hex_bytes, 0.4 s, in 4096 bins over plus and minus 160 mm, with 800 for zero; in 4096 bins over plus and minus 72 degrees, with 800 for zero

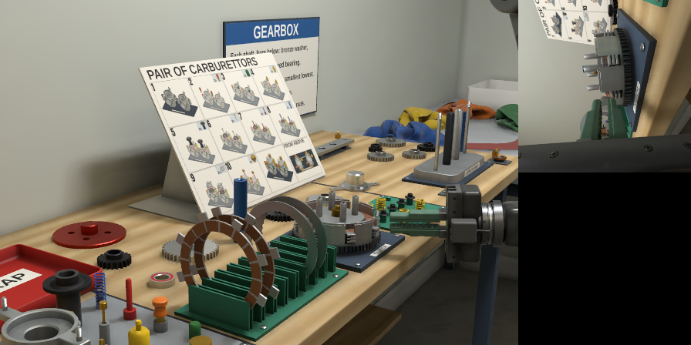R 218 344 1006, -98 7 19, 7 100 -1, 7. Base. Camera 394, 0 26 97, 100 -1 0

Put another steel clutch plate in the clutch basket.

7BA6CC8197C977E81BEBB800800800
